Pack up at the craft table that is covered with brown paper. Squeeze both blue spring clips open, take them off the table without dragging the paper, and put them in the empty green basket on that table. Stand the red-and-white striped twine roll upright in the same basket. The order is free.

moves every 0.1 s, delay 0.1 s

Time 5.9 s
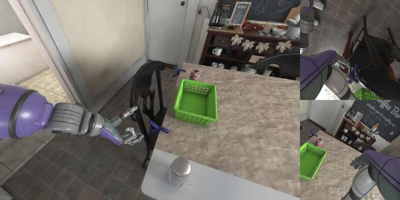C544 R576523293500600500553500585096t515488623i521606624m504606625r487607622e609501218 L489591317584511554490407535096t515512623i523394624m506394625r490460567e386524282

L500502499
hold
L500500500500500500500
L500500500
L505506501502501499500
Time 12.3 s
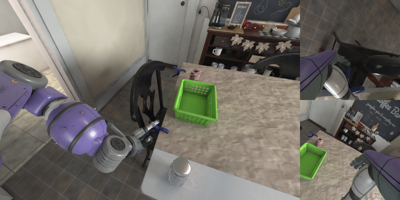C544 R576523293500600500553500585096t515488623i521606624m504606625r487607622e609501218 L504605320574510566522403490092t515505625i524395625m506401625r490460565e419543312

L498499500498494494500i500504501
L498499500498494493500i500504500
L499500500499496495500i500504500
L499500500499498498500
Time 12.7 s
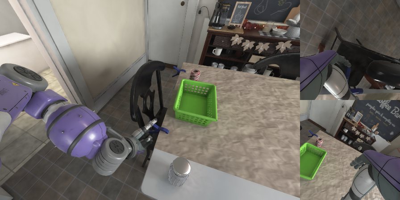C544 R576523293500600500553500585096t515488623i521606624m504606625r487607622e609501218 L503605321569505572514401494089t515505625i524401626m506401625r490460565e418544311

hold
hold
Lt500496500i500505500m500505500
hold
Lt500496500i500504500m500505500
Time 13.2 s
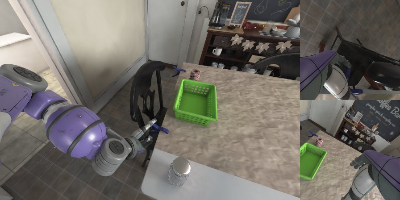C544 R576523293500600500553500585096t515488623i521606624m504606625r487607622e609501218 L503605321569505573513401495086t515504625i524403626m506402625r490460565e418545311

Lt500496500i500504500m500505500
Lt500496500i500505500m500505500
Li500499500m500505500
Lt500497500i500499500m500505500
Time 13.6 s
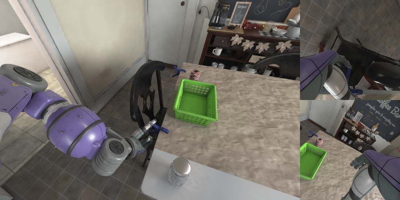C544 R576523293500600500553500585096t515488623i521606624m504606625r487607622e609501218 L503605321569505573513401495074t515498625i524408625m506410625r490460565e418545311

Lt500497500i500499500m500505500
Lt500497500m500505500
Lt500497500m500505500
Lt500497500m500505500
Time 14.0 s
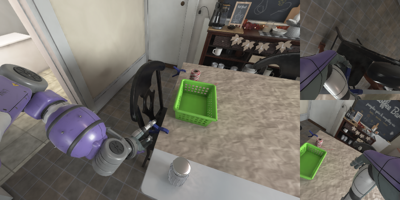C544 R576523293500600500553500585096t515488623i521606624m504606625r487607622e609501218 L503605321569505573513401495068t515495625i524407625m506416625r490460565e418545311

Lt500497500m500499500
Lt500497500m500499500
Lt500497500
Lt500495500i500504501m500504500
Lt501478498i499513501m500513498r500499498
Lt503462492i499521500m500520495r500500497
Lt504457489i498523499m499521494r500500497
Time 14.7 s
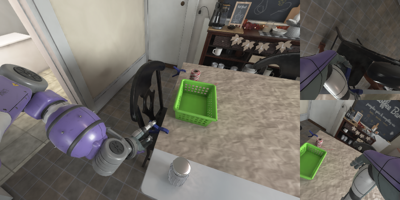C544 R576523293500600500553500585096t515488623i521606624m504606625r487607622e609501218 L503605321569505573513401495062t515490625i524408626m506417626r490460565e418545311

Lt504456487i498525497m499522493r500500497
Lt503459487i498526497m500524493r500500497
Lt503461486i498526495m500526492r500500497
Li497525496m500525493r500499497
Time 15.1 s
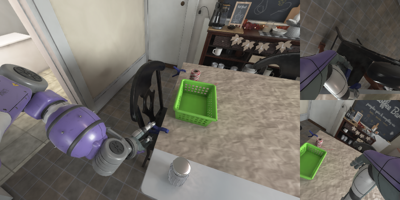C544 R576523293500600500553500585096t515488623i521606624m504606625r487607622e609501218 L503605321569505573513401495048t516481624i525415626m505422624r490460561e418545311

hold
L495500498500502500500t502458485i497522497m501522493r500499498
L487501494500506500500
L479502491500509500500r500499498
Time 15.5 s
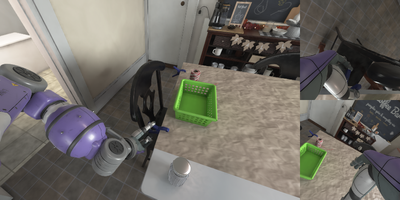C544 R576523293500600500553500585096t515488623i521606624m504606625r487607622e609501218 L502605320569505572513401495047t516483625i524417625m505424625r490459558e417544310

L476501489500511499500
L474500488500512499500
L473500488500513500500
L477498489497512498500
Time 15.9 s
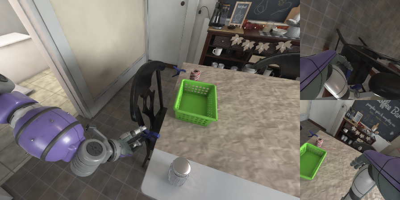C544 R576523293500600500553500585096t515488623i521606624m504606625r487607622e609501218 L493605315579505561511401493047t516483625i525417625m505424625r490458556e403538301

L485495491490508494500
L493492494485504492500
L498491496483501491500
L501490497482499491500
